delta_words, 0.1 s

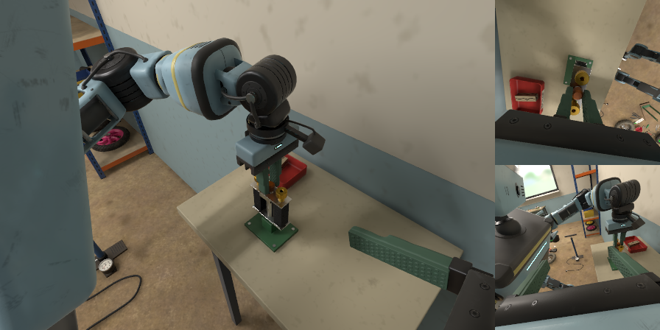R 45 216 90, -68 29 68, 71 0 71, 110. L 17 390 377, 0 100 0, -75 0 -66, 19. Base. Camera 541, -5 67 74, 100 7 0

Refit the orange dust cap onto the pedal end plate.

R right 0 L down 3 close 19 B500500500
